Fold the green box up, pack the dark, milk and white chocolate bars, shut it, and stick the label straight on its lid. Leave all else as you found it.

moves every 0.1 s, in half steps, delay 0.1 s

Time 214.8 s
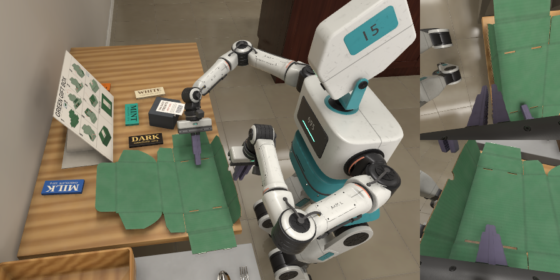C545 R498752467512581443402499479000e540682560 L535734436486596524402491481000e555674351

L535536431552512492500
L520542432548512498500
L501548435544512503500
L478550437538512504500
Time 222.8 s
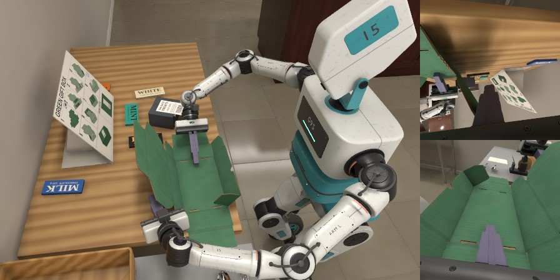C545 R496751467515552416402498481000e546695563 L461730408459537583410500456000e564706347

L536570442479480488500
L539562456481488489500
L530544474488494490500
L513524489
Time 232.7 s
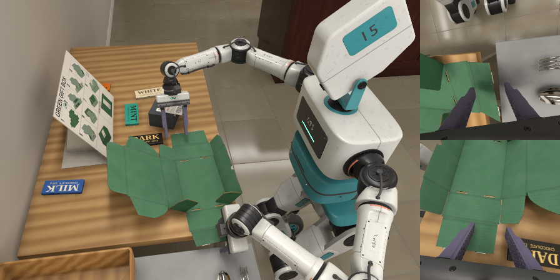C545 R472743496510590457403500477080e535678553 L519748385482594530518534408067e592689320

R456518442476500496524
R490518411455500491500
R513516395445500487500
R522512391443500488500
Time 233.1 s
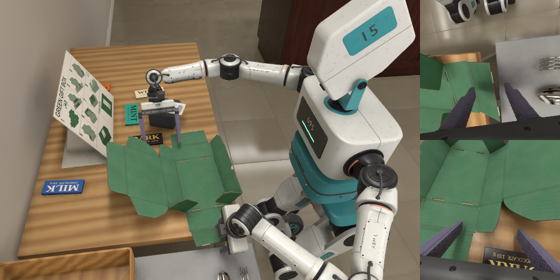C545 R462746484515579441403500476124e526686534 L519748385482594530519533408067e592689321

R523508406453500490500
R519504426467502492460
R516502456480502492460
R517500485494500492460
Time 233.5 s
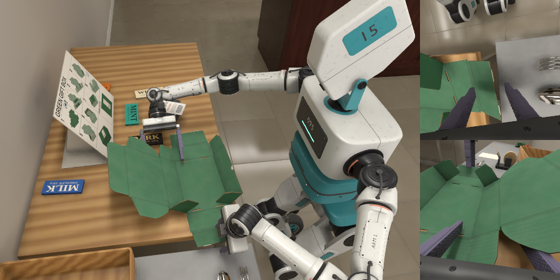C545 R467748463520553418403500477124e527697528 L519748385482594530519533408067e592689321

R517500503502500490460
R519500506504500489460
R518500505504500489460
R516500505502500490460
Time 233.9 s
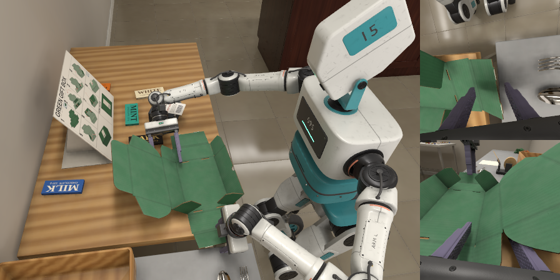C545 R471748462523550417403507477076e527699530 L519748385482594530518533408067e592689321

R516498505502500490460
R517498503504500489464
R516508505504500489500
R514514506505500491500
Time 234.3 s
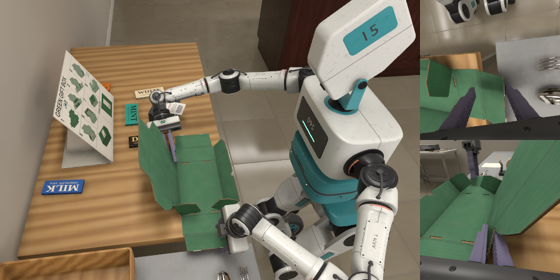C545 R475746462528549417404515477005e528698532 L519747385482594530518533408067e592689321

R514516506503500492500
R509516505503500496500
R504518503
R504522503
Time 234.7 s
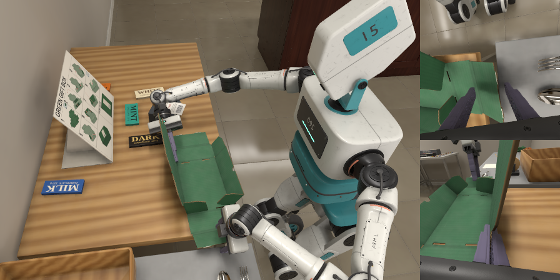C545 R476746463530548418405520477003e528698533 L519748385482594530518534408067e592689321

R504526503
R504530503
hold
hold
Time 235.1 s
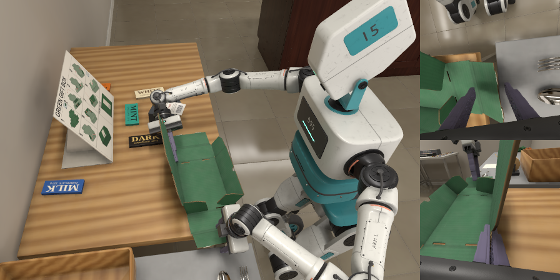C545 R476746463530548417405520477003e528698533 L519748385482594530518534408067e592689321

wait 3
L498500501
hold
hold
L495502518
L493504535
L490498547
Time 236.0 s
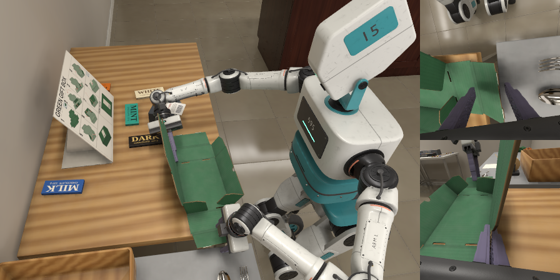C545 R476746463530548417405520477003e528698533 L519748387482594530519534408067e591689321

L487488551
L487478551
L489470546
L491464536
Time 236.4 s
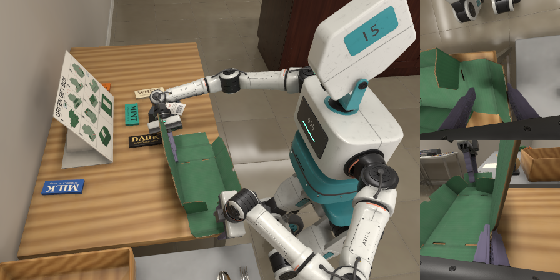C545 R476746463530548418405520477003e528698533 L518746396482594530519533408067e583689325

L490462529502502499500
L489460532
L487458542500500500500
L485460552497500499500
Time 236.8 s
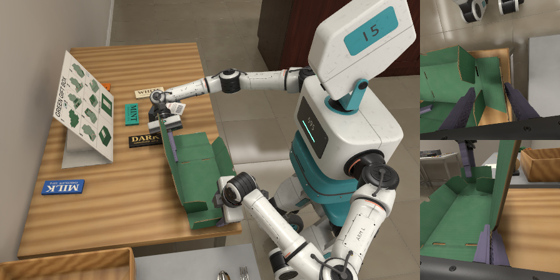C545 R476746463530548417405520477003e528698533 L516736404483594530518533407067e577687329

L484466557493500499540e444468545
L485476563487502500540
L493486566481508498540
L527504549469528495540
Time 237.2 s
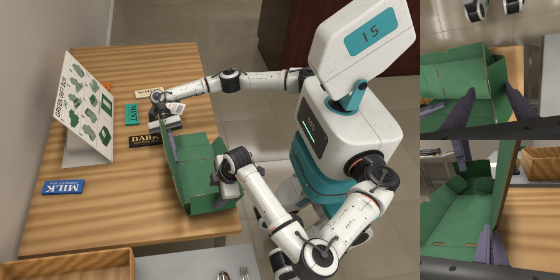C545 R476746463530549418405520477003e528698533 L513728416483596524518527405067e565680338

L562518530456548493540
L578524522451558491523
L576524523451560491500e459462580
L557524512454564498500e474438573
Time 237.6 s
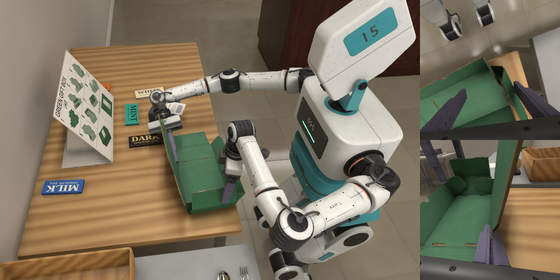C545 R477746463531548418405520476003e528698532 L525730424491600497488496401113e553673355

L533522495459566507500e489434555
L517520485466564512500e496458533
L503516483475558512500
R502530504501502502500 L476508483491536504500
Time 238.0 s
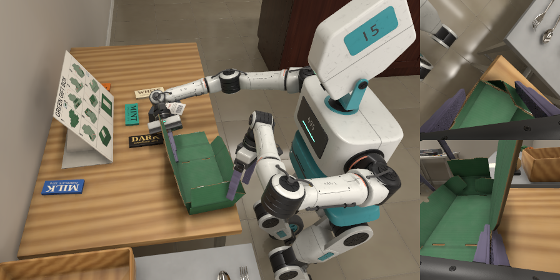C545 R477746463531548418405520476003e528698532 L534735423478593472445464425113e549662368

R504530503499502507500 L451500486504514496500
R506530504499500512500 L438496488509506491500
R506530504499500516500 L435496490509510491500
R509530505497498517500 L439498499504526496500
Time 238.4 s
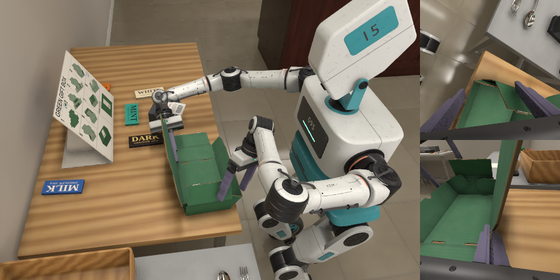C545 R477746463527549417404515478003e530698537 L526735420473593474432463437113e551662363

R509530505497498517500 L449502510500546500500
R506530504500496513500 L460508522503564492500
R506530504503496510500 L469516529508574480500
R506530504503496505500 L478534529513564467500
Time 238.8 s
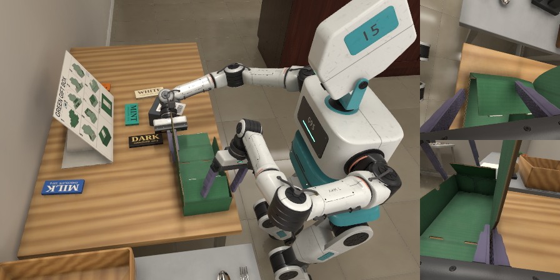C545 R477746463520549415402503479003e533699545 L516735421471594483417466455113e553664359

L488554521511544459500
R504530503 L495564507507512465500
L497562490505480478500
L502544481503462487500
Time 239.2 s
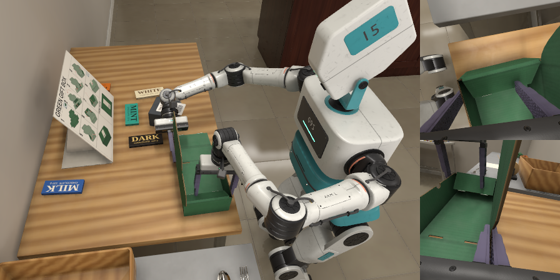C545 R478746463519549415402500479003e534699546 L513744426494600499401494488113e551672359

L507524479501458493500
L505512487501472497500
hold
hold
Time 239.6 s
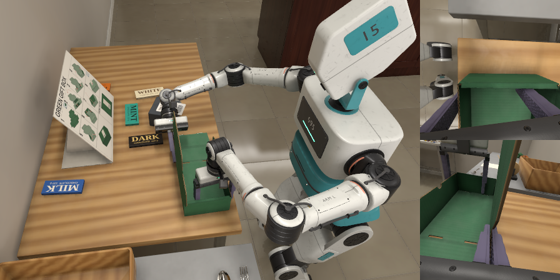C545 R478746463519548415402500478003e534700546 L514749423499600500406499465113e552676358

L525504497499510498460
L553504498499524498460e511488481
Re498500496 L564502499499530498460e511490481
L561500501498528496460
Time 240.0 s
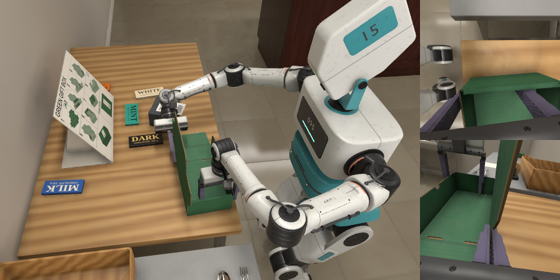C545 R478746463520549415403500477003e534700545 L519750423499600500404499473099e553675355

L536500500498518496471
L517502498
L509502496498500496500
L506502495498504496500
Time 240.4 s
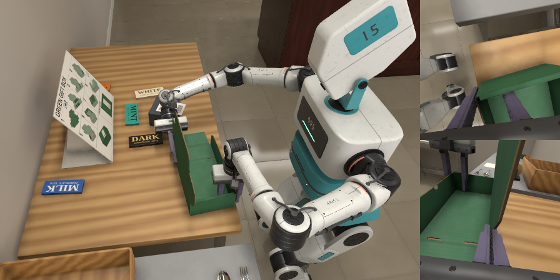C545 R479746463521548415403500475003e533699545 L526749423499600500401499488050e554674353

L505502488496530497500
L505502479494562496500
L502502472492586497500
L495500471488598499500
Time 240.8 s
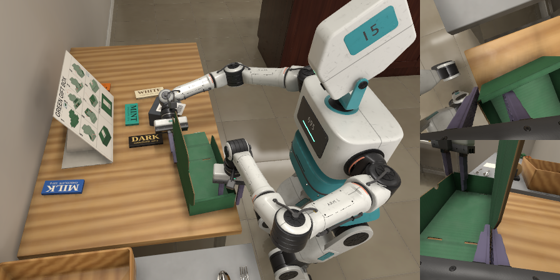C545 R479746463521548415403500476003e533699545 L527749421499600499401499512050e555674352

L482502469481600512500
L470502470475596526500
L465502475477584529500e509474491
L464500482479570526461e510480488
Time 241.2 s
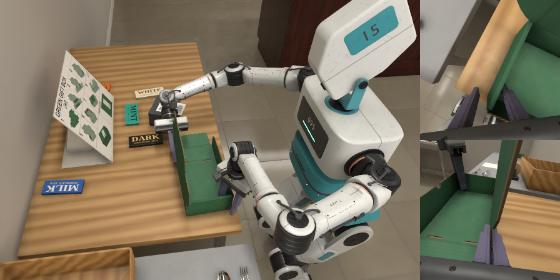C545 R478746463520548415403500477003e534699546 L524749415485598491435497576049e556673350

L471500496485546523500
L479502508488526521500
L481502516492520520500
L483502515493516517500
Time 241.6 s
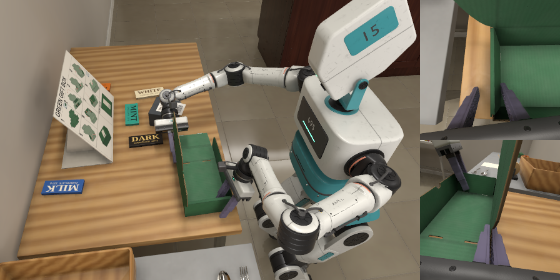C545 R478746463519549415402500478003e534699546 L518749414463592489469499595049e557670350

L489502510495510509465
hold
L492500502499498503500
R502528504503498501540
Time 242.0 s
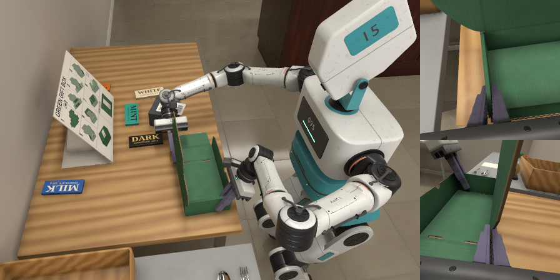C545 R478746463519549415403500478003e534699545 L517749416455589490478500598009e556670351

R502526504503498501540 L492498502
R502522504503498501540
R503520505504498500540 L490496503
R500498500501498502527 L497496504
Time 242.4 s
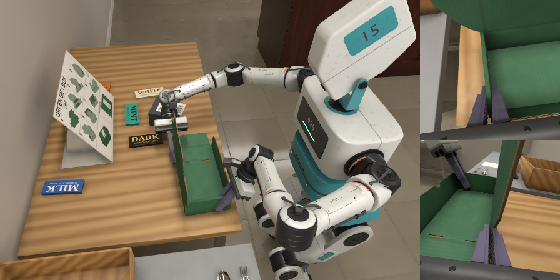C545 R478748464520550415403500477017e534699546 L516749416454588489478500598009e556670351

L501494502
R497494504503500501500
R494482523513500503500
R489462546526500507500
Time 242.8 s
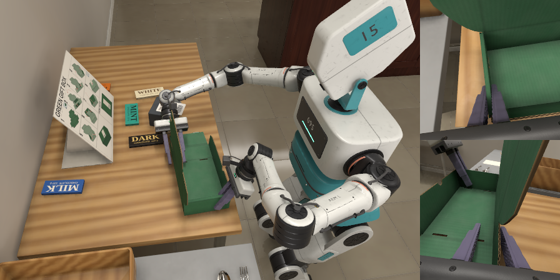C545 R478748464520550416403500477044e534698546 L515748416454588488477501597009e555669352

R484440571538500510500
R485428583548500512500
R521430570546500511500
R562440543536500509460
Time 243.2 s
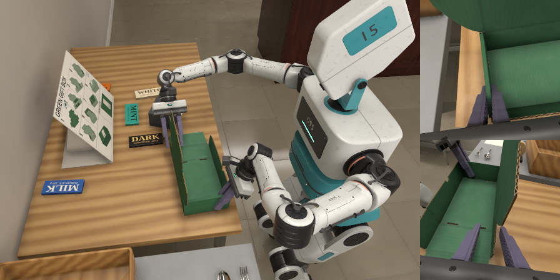C545 R475735478516572433403500477044e534684551 L515748416454588488477501597009e555669352

R593454508523496511460
R604468471518488518460e540466545
R587484432520474530500
R565494401521462543500
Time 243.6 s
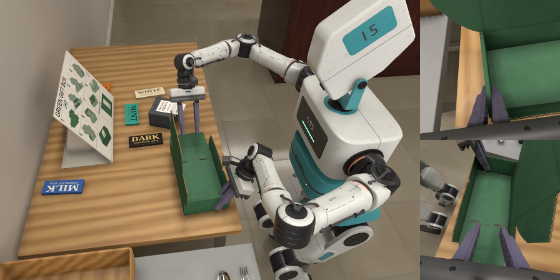C545 R493725480508586450404494473044e543674563 L515748416454588489477501597009e555669352

R547500383520452550477
R537502377519444551500 L500500500
R526504376514432542500e445474402
R515504377509418531500e450486395
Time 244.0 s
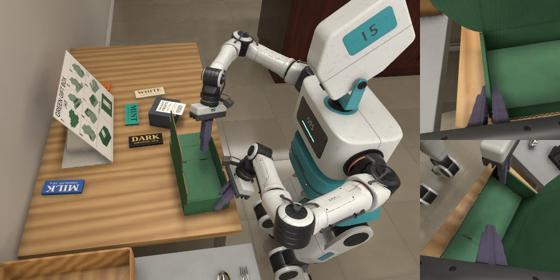C545 R504724456490593465426469440000e535668551 L515748416454588488477501597009e555669352

R504502382505408520500
R499506389505406511500
R499516398503416505500
R502524410500432504500
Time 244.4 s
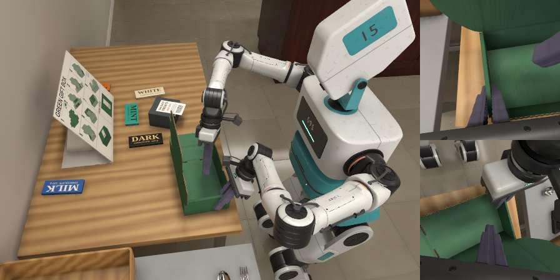C545 R506725430497594466485466407000e525667526 L515748416454588488477501597009e555669352

R505526433498456505500
R505524455499476503500
R501514479499490503500
L500500500
